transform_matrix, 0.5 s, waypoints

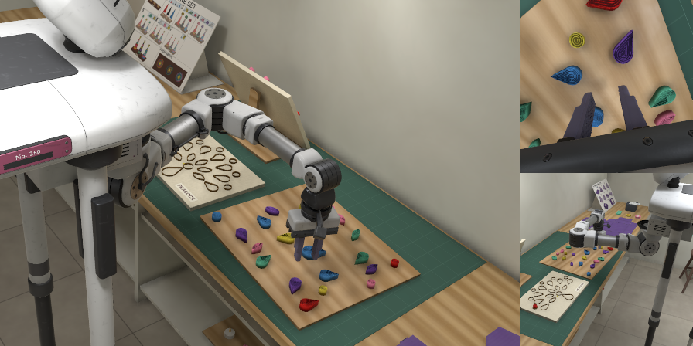R 604 -237 870, 0 0 -100, -91 40 0, 33. Base. Camera -296 -977 1843, 58 60 -55, 77 -63 11
matrix: -0.404 -0.915 -0.001 0.604 -0.915 0.404 0.001 -0.237 0.000 0.001 -1.000 0.870; gripper: 0.033
base: 0.000 0.000 0.000

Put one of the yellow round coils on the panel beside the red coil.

matrix: -0.405 -0.914 0.001 0.596 -0.914 0.405 -0.006 -0.311 0.005 -0.004 -1.000 0.853
